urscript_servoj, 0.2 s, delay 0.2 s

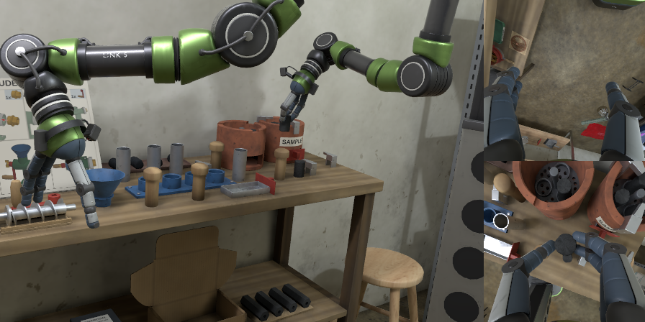R joints 21 -2 104 44 -99 65, 506 -283 178, 38 0 -93, 6 -100 2, 24, tips 0 -21 144, 12 20 147, -12 20 146. L joints 41 32 53 -27 -115 -46, 443 593 138, 0 0 -100, -100 0 0, 126, tips 0 75 145, 12 -74 147, -12 -74 147. Torso joints 835. Base. Camera -224 1122 457, 51 -82 -26, -84 -54 8
servoj([0.3722, -0.0313, 1.8162, 0.7753, -1.7260, 1.1363]) # right
rq_move(207) # right
set_thumb([0.000, -0.021, 0.144]) # right
set_index([0.012, 0.020, 0.147]) # right
set_middle([-0.012, 0.020, 0.146]) # right
servoj([0.7116, 0.5639, 0.9169, -0.4799, -2.0003, -0.7974]) # left
rq_move(0) # left
set_thumb([0.000, 0.075, 0.145]) # left
set_index([0.012, -0.074, 0.147]) # left
set_middle([-0.012, -0.074, 0.147]) # left
set_torso([0.835])
set_base([0.000, 0.000, 0.0000])

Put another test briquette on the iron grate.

servoj([0.2078, 0.2125, 1.5780, 0.6546, -1.3888, 1.5164]) # right
rq_move(237) # right
set_thumb([0.000, -0.008, 0.140]) # right
set_index([0.012, 0.009, 0.143]) # right
set_middle([-0.012, 0.011, 0.143]) # right
servoj([0.7125, 0.5626, 0.9191, -0.4800, -2.0008, -0.7986]) # left
set_base([0.000, 0.000, 0.0003])
